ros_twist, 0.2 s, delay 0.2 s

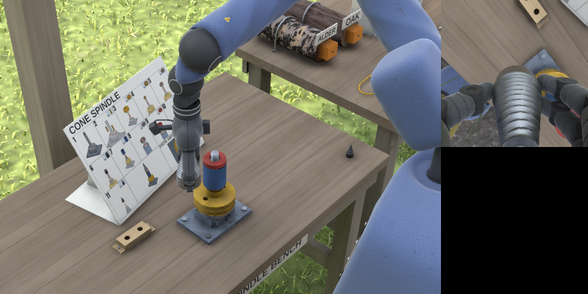R 626 22 246, -1 0 -100, 72 -69 -1, 48, tips 0 -35 176, 15 36 178, -15 35 178. Base. Camera -255 856 1297, 53 -57 -62, -73 -69 1

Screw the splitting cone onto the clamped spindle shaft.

twist: {linear: {x: 0.040, y: -0.200, z: 0.036}, angular: {x: -0.03, y: 0.02, z: 0.27}}
gripper: {position: 0.033}
thumb: {thumb_x: 0.000, thumb_y: 0.000, thumb_z: 0.000}
index: {index_x: 0.000, index_y: 0.000, index_z: 0.000}
middle: {middle_x: 0.000, middle_y: 0.000, middle_z: 0.000}
cmd_vel: {linear: {x: 0.000, y: 0.000}, angular: {z: 0.00}}
